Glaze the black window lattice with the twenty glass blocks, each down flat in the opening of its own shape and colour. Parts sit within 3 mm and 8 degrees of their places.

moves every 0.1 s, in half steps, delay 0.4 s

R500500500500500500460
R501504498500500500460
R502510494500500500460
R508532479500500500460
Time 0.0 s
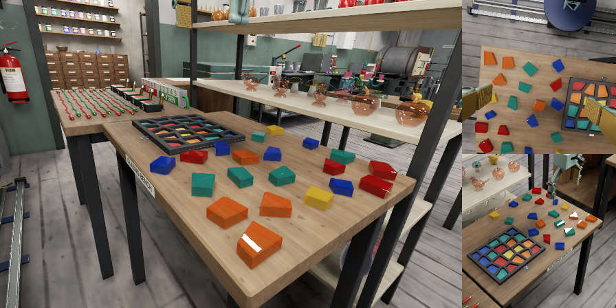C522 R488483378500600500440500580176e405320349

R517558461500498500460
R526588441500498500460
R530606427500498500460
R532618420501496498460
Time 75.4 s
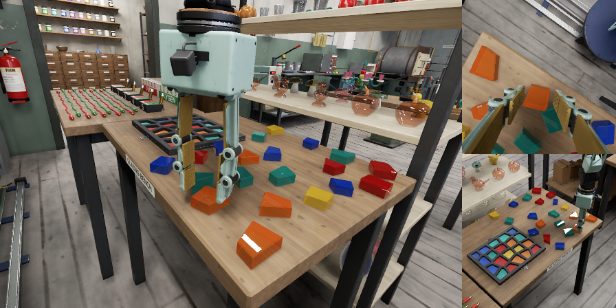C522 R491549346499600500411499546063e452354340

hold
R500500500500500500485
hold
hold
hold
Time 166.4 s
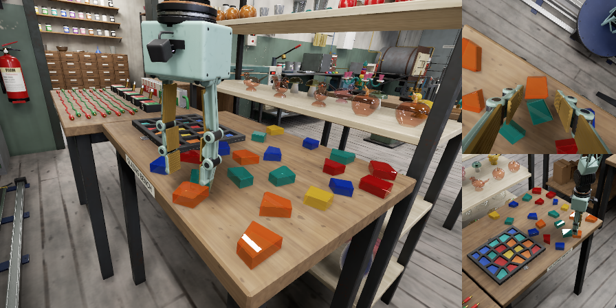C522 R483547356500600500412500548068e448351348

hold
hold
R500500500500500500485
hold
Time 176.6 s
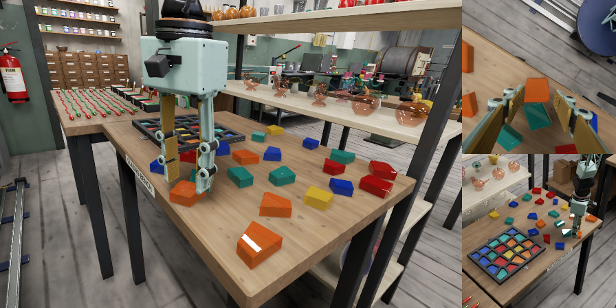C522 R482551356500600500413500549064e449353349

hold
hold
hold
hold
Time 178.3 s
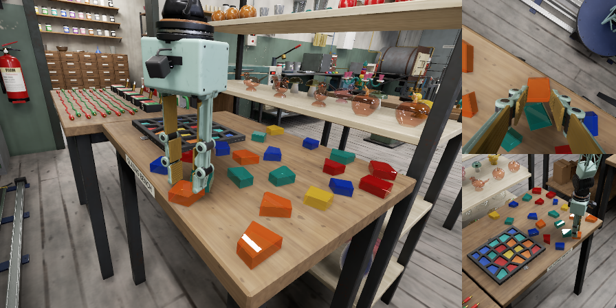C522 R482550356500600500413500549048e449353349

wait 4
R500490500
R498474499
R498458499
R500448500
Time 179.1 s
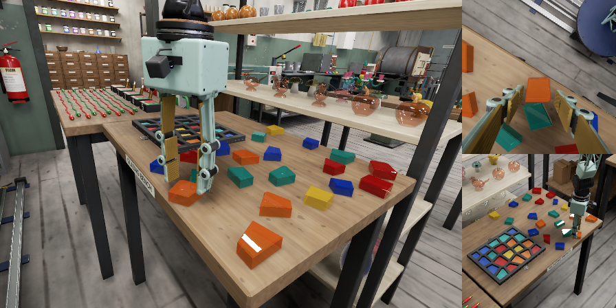C522 R482550356500600500413500549068e449352349

R500458500
R500480500
hold
hold
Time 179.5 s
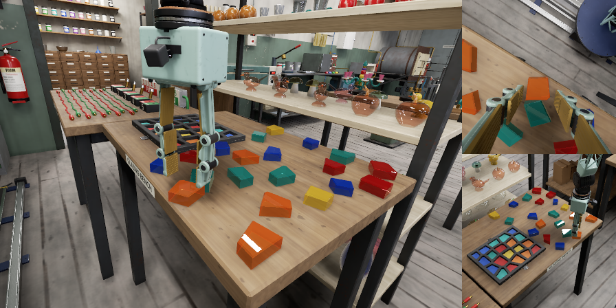C522 R482542356500600500413500549068e443346348

hold
R500504500
R498506501
R498508501
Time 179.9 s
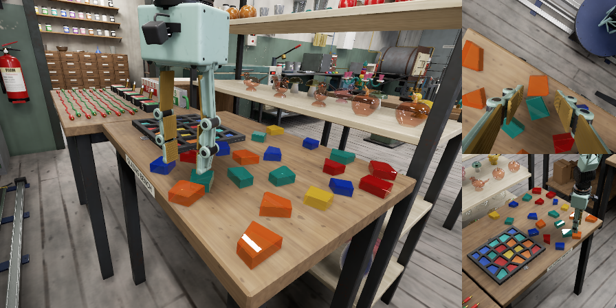C522 R482540356500600500413500549068e441345348

R498510501500502500500
R498510501
R498510501
hold
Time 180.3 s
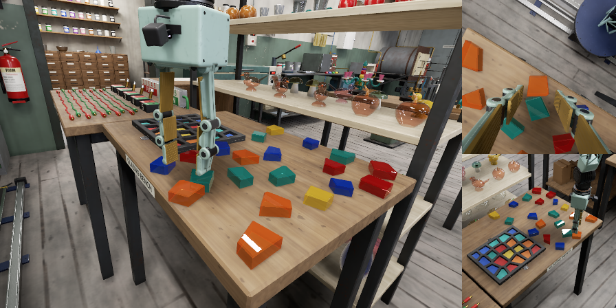C522 R481541356500600500413500549068e442345348

hold
hold
R502516499
R502532499
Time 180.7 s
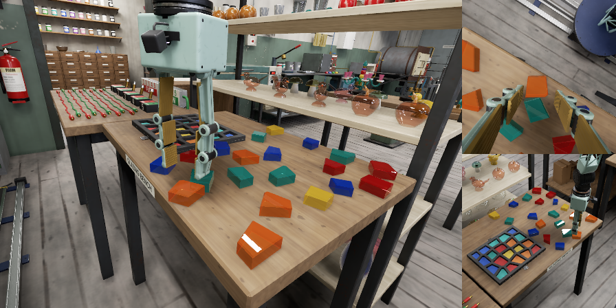C522 R481543357500600500413500550068e443347349

R500538500
R498530501501500498495
R500518500
R500512500
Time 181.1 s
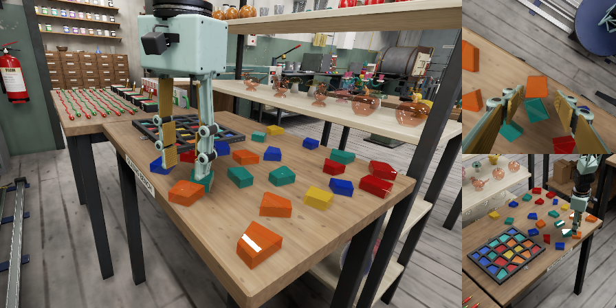C522 R481545357500600500413500550068e446349349

hold
hold
hold
R502500501500500500485
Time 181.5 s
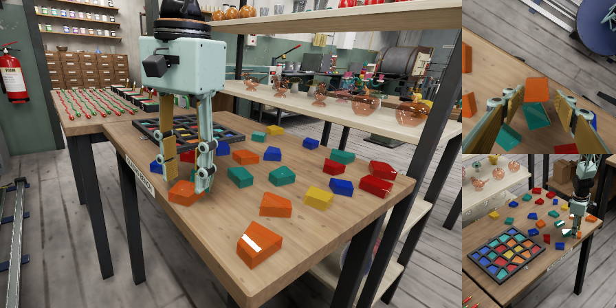C522 R481551357500600500413500550063e449353350

hold
R498502499
hold
hold
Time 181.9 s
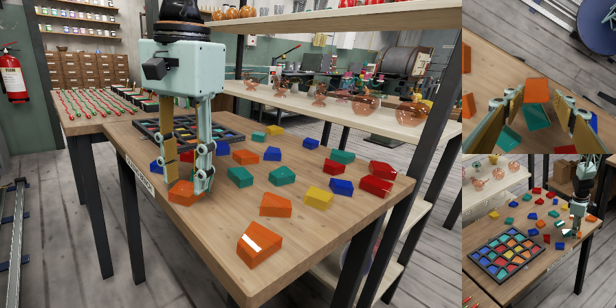C522 R481551357501600500413501550055e449353350

hold
R500500500500500500500
hold
hold
hold
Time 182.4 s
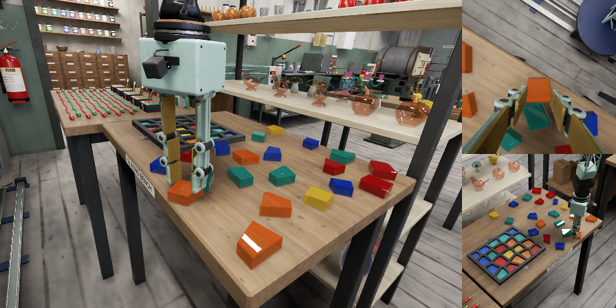C522 R481550357501600500413501550050e449352350

hold
R500500500
hold
hold
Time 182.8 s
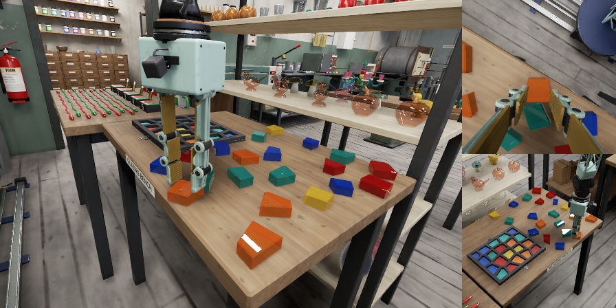C522 R481550357501600500413501550048e449352350

hold
R500500500500500500521
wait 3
R500498500
R500486500
R498470499499500502500
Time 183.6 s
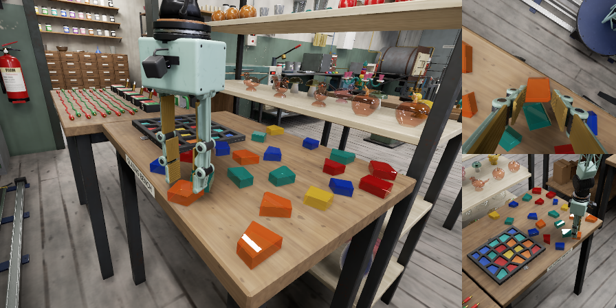C522 R481550357501600500413501550069e449352350

R498454499
R500448500
R500464500
hold
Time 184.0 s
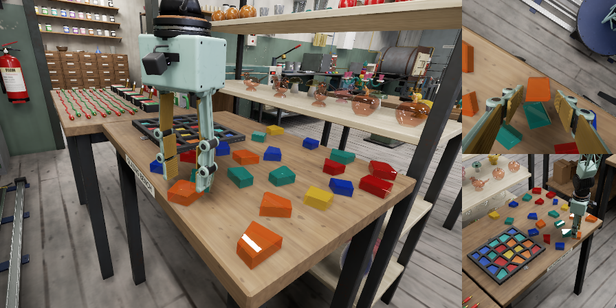C522 R481547357500600500413500550069e447350349

R500502500
hold
hold
hold
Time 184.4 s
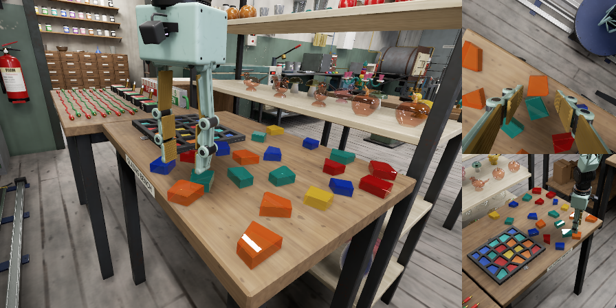C522 R481540357500600500413500550069e441344348

R500504500
R499506502
R499508502500502500500
R498510501
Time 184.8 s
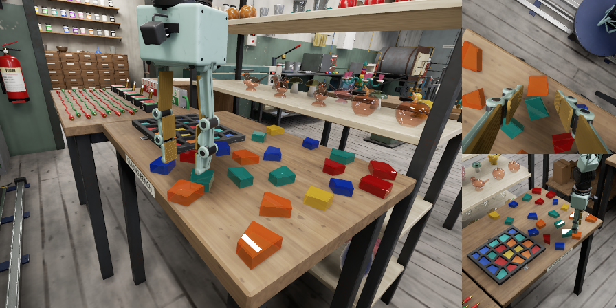C522 R481540357500600500413500550069e441344348

R498510501
R498510501
R500504500
hold
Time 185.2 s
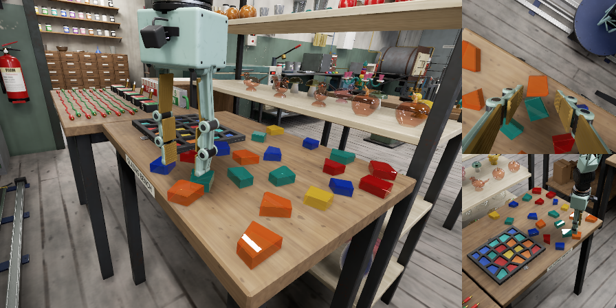C522 R481542357500600500414500550069e442346348

hold
hold
R500516500
R500532500
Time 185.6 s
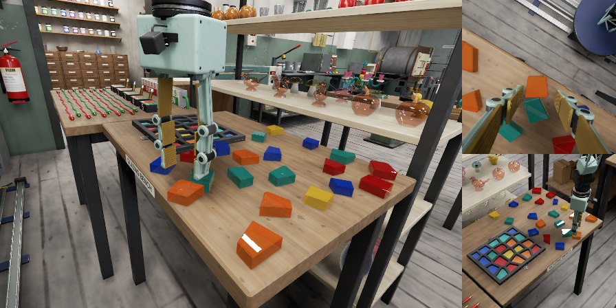C522 R481543357500600500414500550069e443347349

R500538500
R498530499500500500494
R500518500
R500512500
hold
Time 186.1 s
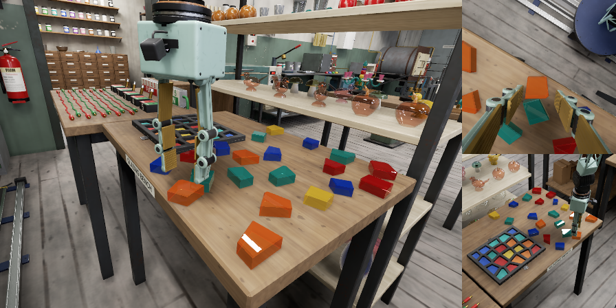C522 R481548357500600500414500550069e447351350

R500502500
hold
R500500500500500500485
hold
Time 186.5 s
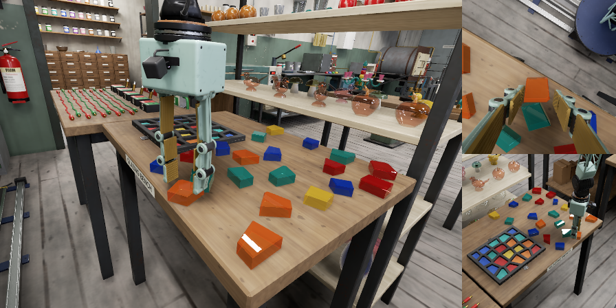C522 R480551357500600500414500550063e449353350

hold
hold
hold
hold
R500506500
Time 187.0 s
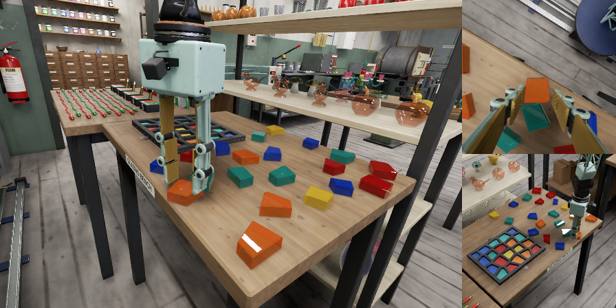C522 R481551357500600500414500551051e449352350

hold
hold
R500500500
hold
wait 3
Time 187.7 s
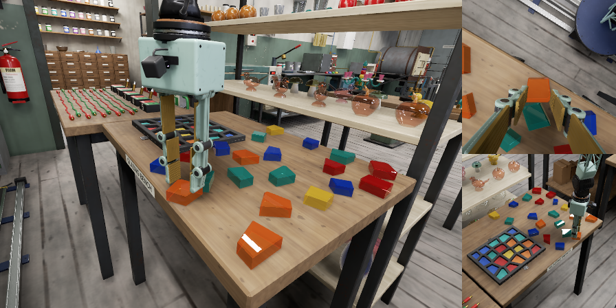C522 R481550357500600500414500550048e449352350

R500500500500500500521
hold
hold
hold
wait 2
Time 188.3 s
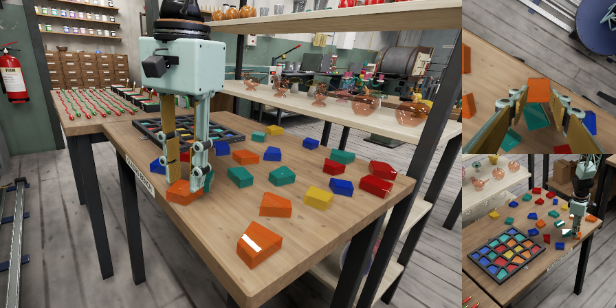C522 R481550357500600500414500550053e449352350

R500498500
R500482500
R500466500
R500450500
R500450500
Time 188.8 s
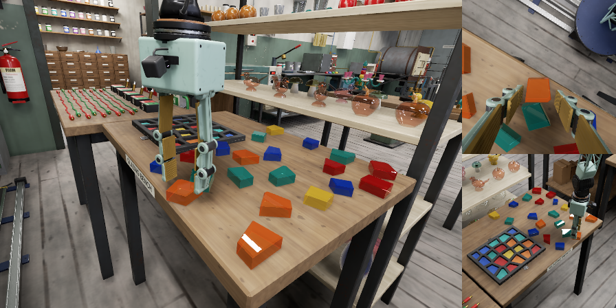C522 R481550357500600500414500550069e449352350

R498468499
hold
hold
hold
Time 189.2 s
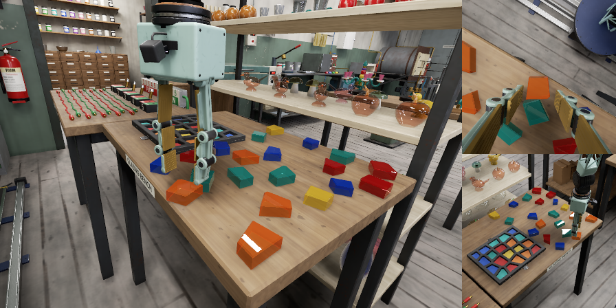C522 R481542357500600500414500550069e442345348

R500502500
R499506502
R498510501
R498512501
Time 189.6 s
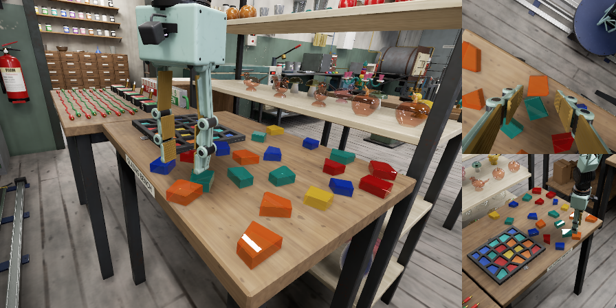C522 R480540357500600500414500550069e441344348

R498510501
R499508502
hold
hold
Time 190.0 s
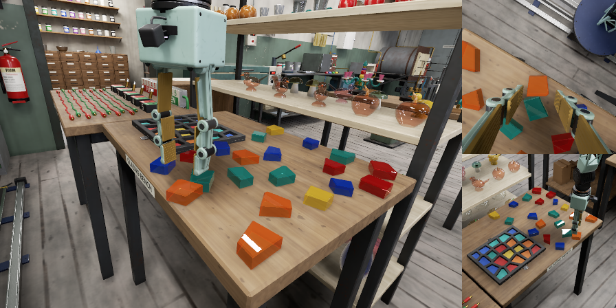C522 R480541357500600500414500550069e442346349

hold
R500516500
R500532500
R500538500
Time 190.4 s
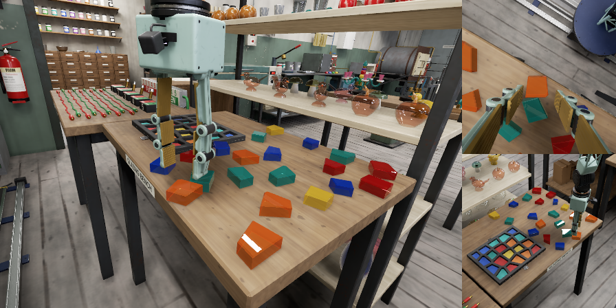C522 R480543357500600500414500550069e443346349

R498530499500500500494
R500520500
R500512500
hold
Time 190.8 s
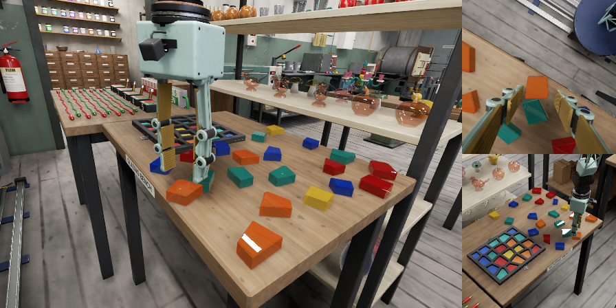C522 R480548357500600500414500550069e447350350

hold
R500500500501500498486
hold
hold
